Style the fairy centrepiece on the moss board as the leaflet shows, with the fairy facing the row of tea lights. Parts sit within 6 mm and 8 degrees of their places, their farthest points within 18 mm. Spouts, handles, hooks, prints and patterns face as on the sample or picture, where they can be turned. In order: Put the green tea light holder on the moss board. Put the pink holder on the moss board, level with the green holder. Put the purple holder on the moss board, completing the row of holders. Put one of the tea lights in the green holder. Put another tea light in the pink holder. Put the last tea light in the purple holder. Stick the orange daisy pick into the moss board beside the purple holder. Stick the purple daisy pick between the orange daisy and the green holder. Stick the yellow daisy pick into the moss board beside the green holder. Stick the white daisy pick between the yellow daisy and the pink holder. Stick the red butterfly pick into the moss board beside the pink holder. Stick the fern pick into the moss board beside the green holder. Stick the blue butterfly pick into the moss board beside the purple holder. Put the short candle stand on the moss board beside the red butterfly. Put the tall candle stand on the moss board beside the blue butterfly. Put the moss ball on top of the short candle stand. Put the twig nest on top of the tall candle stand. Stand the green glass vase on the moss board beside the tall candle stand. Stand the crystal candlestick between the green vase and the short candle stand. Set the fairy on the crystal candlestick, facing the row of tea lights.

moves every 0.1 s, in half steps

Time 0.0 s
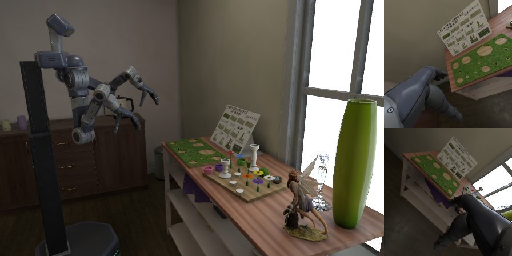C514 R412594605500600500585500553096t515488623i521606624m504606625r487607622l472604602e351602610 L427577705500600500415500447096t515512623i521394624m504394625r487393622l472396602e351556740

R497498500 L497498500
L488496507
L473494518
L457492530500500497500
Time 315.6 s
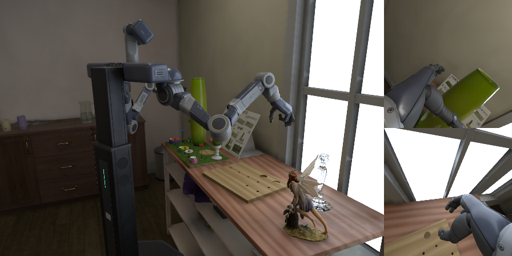C514 R606580570493594534596516477054t515512624i523581625m506581625r490540566l478539560e529573525 L483559731593526473472503404096t516528613i521378614m504377615r487378612l471381590e396607678

R551520412475516496500e506476491
R552518413475516496500e508476494
R552518413475516496500e510476497
R551518414475516496500e511476502
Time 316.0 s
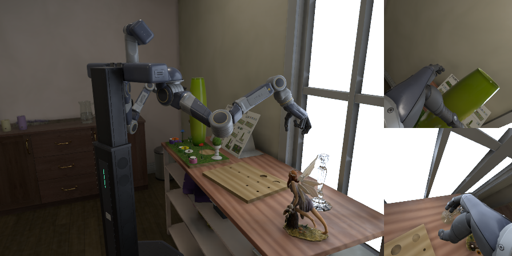C514 R618585550497599517592509463054t515512624i523581625m506581625r490540566l478539560e530568524 L483559731593526473472503404096t516528613i521378614m504377615r487378612l471381590e396607678

R551520414478514497500e514476505
R552520413482512496500
R549520416485510496500
R542518429490506497500
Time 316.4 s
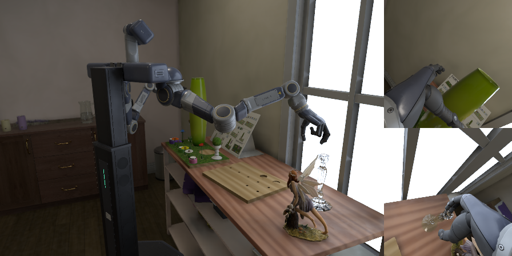C514 R630590530499600503589502454054t515512624i523581625m506581625r490540566l478539560e533563525 L483559731593526473472503404096t516528613i521378614m504377615r487378612l471381590e396607678

R534518445495504496500
R522520463
R512518479499500498500
R504514492
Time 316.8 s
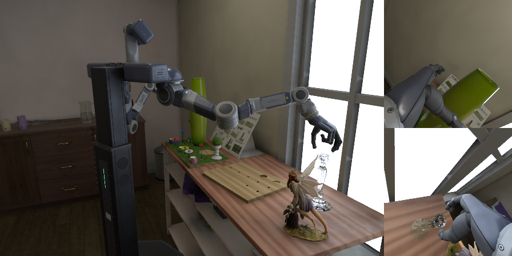C514 R636595520500600500588500452054t515512624i523581625m506581625r490540566l478539560e536561528 L483559731593526473472503404096t516528613i521378614m504377615r487378612l471381590e396607678

R500508500
hold
hold
hold
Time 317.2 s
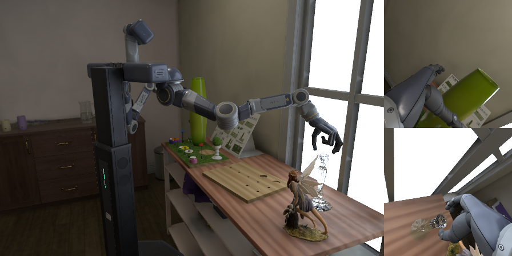C514 R636596520500600500588500452054t515512624i523581625m506581625r490540566l478539560e536561528 L483559731593526473472503404096t516528613i521378614m504377615r487378612l471381590e396607678

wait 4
R497496502
hold
hold
hold
R496508501
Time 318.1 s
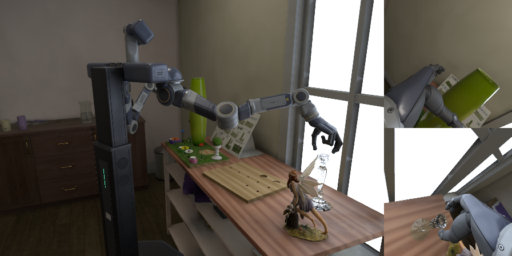C514 R636596521500600500588500452054t515512624i523581625m506581625r490540566l478539560e536561528 L483559731593526473472503404096t516528613i521378614m504377615r487378612l471381590e396607678

R496518501
R496524501
R497524500
R497524500
